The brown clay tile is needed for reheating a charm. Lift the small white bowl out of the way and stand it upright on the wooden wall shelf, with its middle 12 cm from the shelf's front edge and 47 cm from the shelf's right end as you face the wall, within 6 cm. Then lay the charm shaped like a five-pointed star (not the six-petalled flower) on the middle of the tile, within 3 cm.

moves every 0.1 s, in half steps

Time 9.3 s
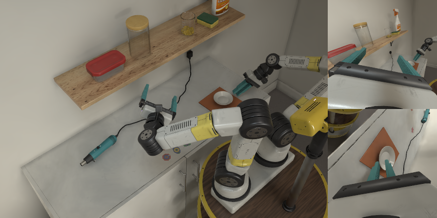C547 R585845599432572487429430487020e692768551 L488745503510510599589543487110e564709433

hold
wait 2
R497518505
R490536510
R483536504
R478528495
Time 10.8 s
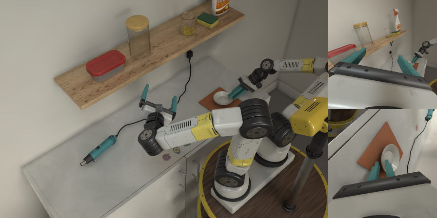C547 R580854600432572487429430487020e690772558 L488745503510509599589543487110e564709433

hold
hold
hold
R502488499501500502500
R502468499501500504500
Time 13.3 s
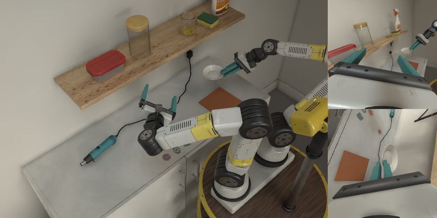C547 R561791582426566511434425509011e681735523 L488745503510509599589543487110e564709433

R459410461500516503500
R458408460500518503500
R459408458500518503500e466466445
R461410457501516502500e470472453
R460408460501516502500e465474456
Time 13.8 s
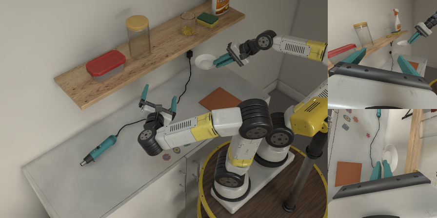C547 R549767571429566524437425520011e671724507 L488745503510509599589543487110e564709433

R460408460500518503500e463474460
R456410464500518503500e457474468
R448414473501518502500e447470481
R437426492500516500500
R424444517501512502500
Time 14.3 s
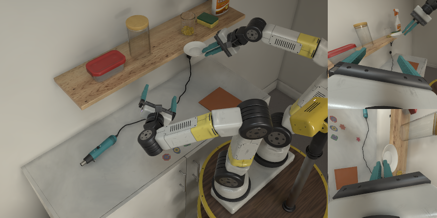C547 R534745566434566535441425531011e657716500 L488745503510509599589543487110e564709433

R417466541501508502500
R418488558
R423502567
R427508572
R427510572
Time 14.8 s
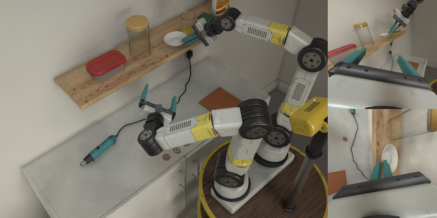C547 R511744584435567537442425532011e632709511 L488745503510509599589543487110e564709433

R428512570
R436514564
R449520551
R466524535
R484526515
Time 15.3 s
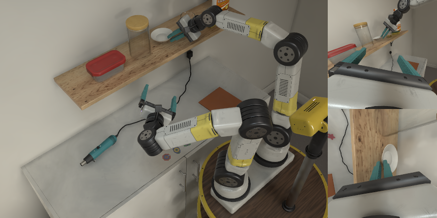C547 R497750598435566537442425532011e613709520 L488745503510509599589543487110e564709433

R495522504
R502516499
R504508499
R504502499
hold
hold
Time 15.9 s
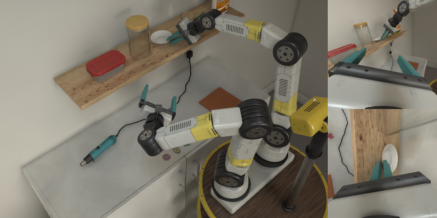C547 R497753599434566537443424532011e613709521 L488745503510509599589543487110e564709433

hold
hold
R504500499
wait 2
R504500499500500500510
R504500499500500500506
hold
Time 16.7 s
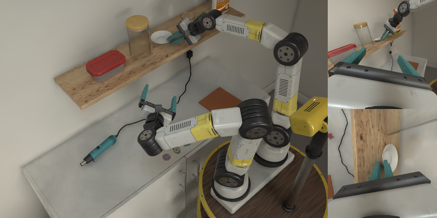C547 R497753599434565537443424532020e613709521 L488745502510509599589543487110e564709433

hold
R511492494
R523474487
R541464475
R560464460
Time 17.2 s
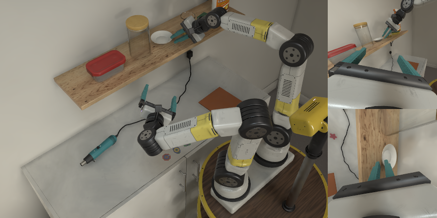C547 R503748595434565537443424532017e618709518 L488745503510509599589543487110e564709433

R573472447
R577484439
R579492439499502498500
R582492442
R587486461499502498500e579518468
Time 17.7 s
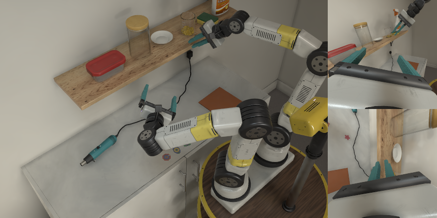C547 R524744579434565538443424532017e640710507 L488745502510509599589543487110e564709433

R594478486499506498500
R594470509500508500500
R590468523500508500500
R581468527499508498500
R570472526499508498500
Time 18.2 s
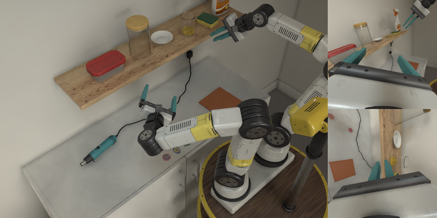C547 R548736583437566542446425537017e655715500 L488745503510509599589543487110e564709433

R547480517500506500500
R522490505
hold
R502500499
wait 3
R499498498
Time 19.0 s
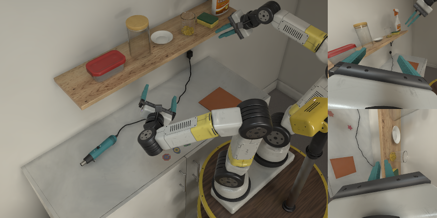C547 R552735584438566543446425538017e657716498 L488745503510509599589543487110e564709433

hold
hold
hold
L499534511490498498460
L497570525479494496460
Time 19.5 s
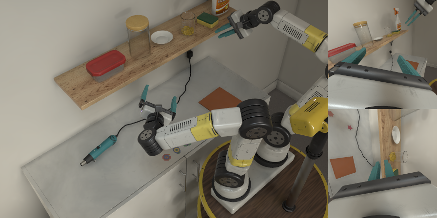C547 R552735584438566543446425538017e656716498 L488748504509512599590542486110e563709433

L496592534471492495460
L496602537466490496500
L494608538465490495500
L495608535464490493464
L495608535462490494500
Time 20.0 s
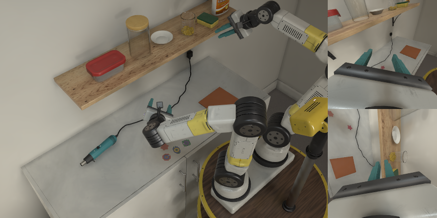C547 R552735584438566543446425538017e656716498 L486776514503541591593533482070e560709435

L495608535463488496500
L495608535463488496500
L496608534464490493500
L495604535464490493500
L495600535462490494500
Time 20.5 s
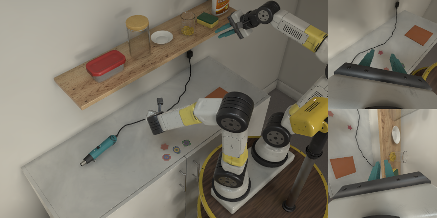C547 R552735584438566543446425538017e656716498 L484806525498569572596522481056e548708440

L494594538462488494500
L493590539463488496500
L493584539465490495500
L491578543465490495500
L489574544465488495500
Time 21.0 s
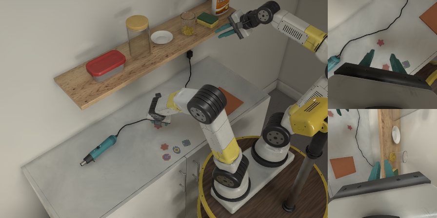C547 R552735584438566543446424538017e656716498 L482831536497590544598511485056e527712454

L492568545465488495500
L491562543463490496500
L489556544463490496500
L490546542466490496500
L490536536472490497500
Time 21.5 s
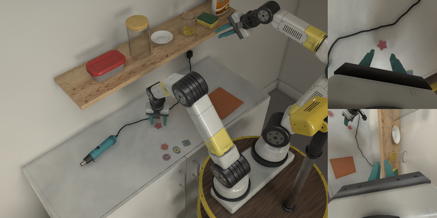C547 R552735585438566543446424538017e657716498 L480848549499599512600502492056e516723483

L494526528480492498500
L498518520486496498500
L498508510492498499500
hold
hold
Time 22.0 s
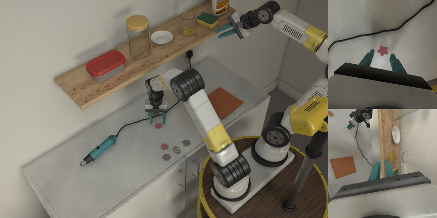C547 R552735584438566543446425538017e657716498 L479852554500600499600500496056e514729495

hold
hold
hold
L500498497
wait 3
L503516498
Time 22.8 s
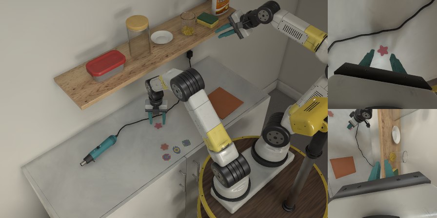C547 R552735584438566543446425538017e657716498 L479852554500600500600500496056e514729495

L503534498500498500500
L500534497
L500524497
L502518496
L502512499
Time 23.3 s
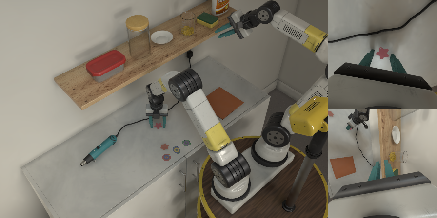C547 R552735584438566543446425538017e657716498 L479860554500600499600500496056e513732498

hold
hold
hold
L502506499500500500493
hold
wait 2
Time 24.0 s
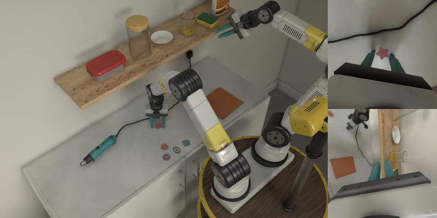C547 R552735584438566543446425538017e657716498 L479860554500600500600500496050e513732498

L502506499500500500493
hold
L502506499500500500493
hold
L500506497500500500493
hold
L502498496
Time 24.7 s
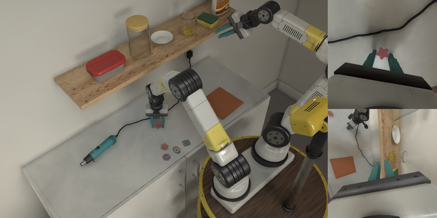C547 R552735584438566543446425538017e657716498 L479860554500600500600500496043e512732498

L502484496
L502466499
L502454499
L502464499e503490485
L500482500
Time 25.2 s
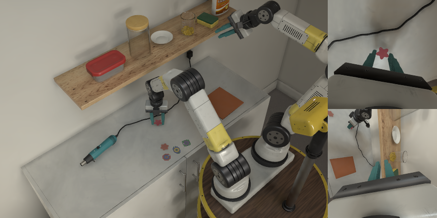C547 R552735584438566543446425538017e657716498 L479852554500600500600500496043e514729494

L500496497
hold
hold
L526494513508502504500
L553488532518506506500
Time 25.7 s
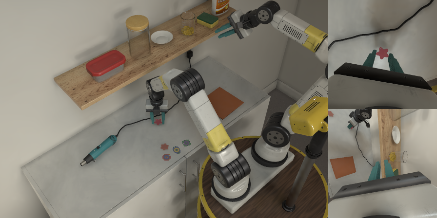C547 R552735584438566543446425538017e657716498 L481851555499600502600501496043e515728494

L576482544524510511500
L588480550530510512500
L595480552533510512500
L595480552530512512500e569474496
L595482552526512510500e578480512
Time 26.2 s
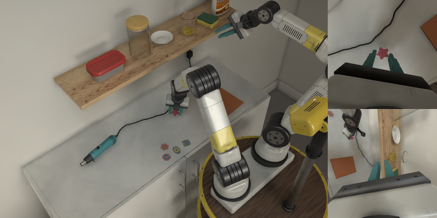C547 R552735584438566543446425538017e657716498 L505847568491595529598513488043e531719489

L597484551519512508500e582488519
L597490548509512505500e581496527
L599494547500512503500
L600498545492512499500
L599504541482510497500
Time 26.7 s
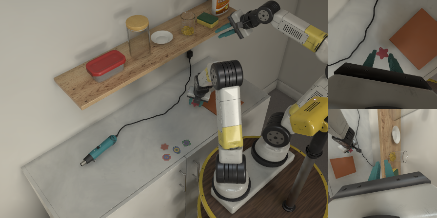C547 R552735585438566543446425538017e656716498 L531844581491593535596518478042e552719496

L600508538475510494500e559530558
L601508537469512494500
L601510537468512492500
L594514535468512492500
L574526525475508494500
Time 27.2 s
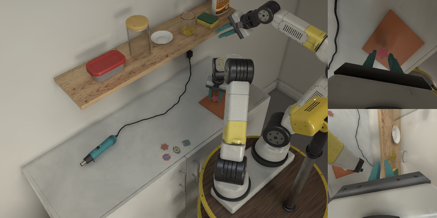C547 R552735585438566543446425538017e657716498 L559848592498600508593505464042e566730513

L549538517483506495500
L527540509492504496500
L510532502
L503522498
L500514497
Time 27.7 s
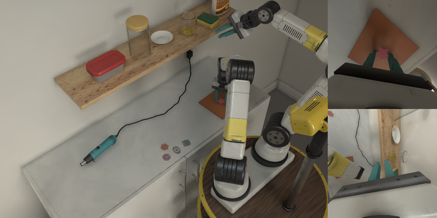C547 R552735585438566543446425538017e657716498 L566857594500600500592500462042e568738522

L498506497500500500500
hold
L500498497
hold
hold
L500498497500500500527
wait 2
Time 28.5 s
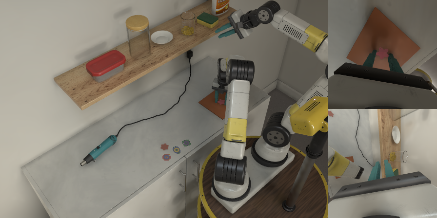C547 R552735585438566543446425538017e657716498 L566858594500600500592500462043e569739522

hold
hold
hold
L499494496
L499470496504500499500
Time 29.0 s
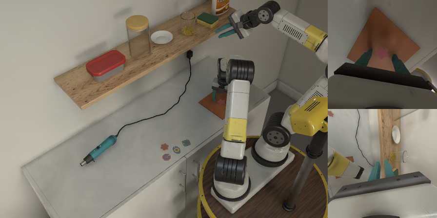C547 R552735585438566543446425538017e657716498 L566857594500600500592500462070e568739522

L499446493510500500500
L500432487518500501500
L499428483528500500500
L498432478534500498500
L498440478534500498500
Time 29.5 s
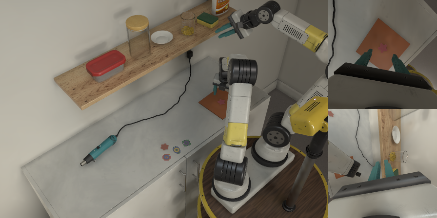C547 R552735584438566543446425538017e657716498 L566839591502597523592508462070e566724505

L501448482530500499500
L500456484524500498500
L500466487520500499500
L498474488514500499500
L499486493507500499500
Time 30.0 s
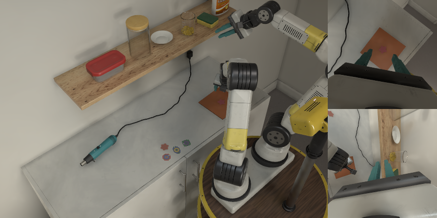C547 R552735585438566543446425538017e656716498 L566830587503591542593513465070e563715489

L499494496
hold
hold
hold
hold
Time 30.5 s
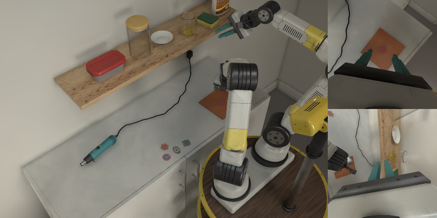C547 R552735585438566543446425538017e656716498 L566829587503591542593514465070e563715488

hold
hold
hold
hold
hold
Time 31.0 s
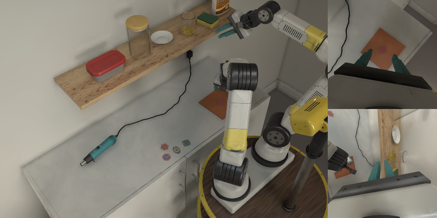C547 R552735585438566543446425538017e656716498 L566829587503591542593514465070e563715488

done
